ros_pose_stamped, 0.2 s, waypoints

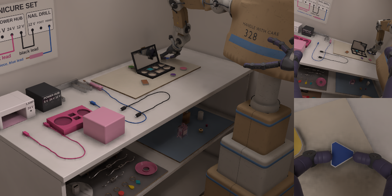R -141 -778 17, -18 -65 -73, -96 26 0, 29, tips 0 -23 130, 0 22 131. L 341 137 422, 6 -100 -7, -92 -8 38, 126, tips 0 75 146, 0 -74 147. Base. Camera 1426 796 845, -60 -67 -45, -75 66 3
right_pose: {position: {x: -0.1409, y: -0.7778, z: 0.0173}, orientation: {x: 0.566, y: -0.740, z: 0.220, w: 0.290}}
right_gripper: {position: 0.0286}
right_thumb: {thumb_x: 0.0000, thumb_y: -0.0235, thumb_z: 0.1297}
right_index: {index_x: 0.0000, index_y: 0.0217, index_z: 0.1312}
left_pose: {position: {x: 0.3408, y: 0.1372, z: 0.4221}, orientation: {x: 0.620, y: -0.388, z: 0.394, w: 0.557}}
left_gripper: {position: 0.1261}
left_thumb: {thumb_x: 0.0000, thumb_y: 0.0746, thumb_z: 0.1460}
left_index: {index_x: 0.0000, index_y: -0.0741, index_z: 0.1465}
base: {forward: 0.0000, left: 0.0000, turn_left: 0.000}

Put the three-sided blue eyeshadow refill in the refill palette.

right_pose: {position: {x: -0.1413, y: -0.7779, z: 0.0247}, orientation: {x: 0.566, y: -0.740, z: 0.220, w: 0.291}}
right_gripper: {position: 0.0138}
right_thumb: {thumb_x: 0.0000, thumb_y: -0.0211, thumb_z: 0.1288}
right_index: {index_x: 0.0000, index_y: 0.0183, index_z: 0.1295}
left_pose: {position: {x: 0.3407, y: 0.1373, z: 0.4221}, orientation: {x: 0.620, y: -0.388, z: 0.394, w: 0.557}}
